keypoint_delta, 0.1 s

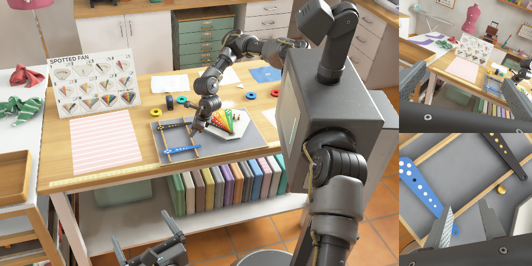R -22 1068 1252, -36 90 23, 18 -17 97, 38. L -122 677 459, -49 9 87, 86 -9 50, 110. Camera 1152, 1 65 76, 100 -1 0

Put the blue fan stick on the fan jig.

R449495480549514476518516478 L501500500499500500499500500
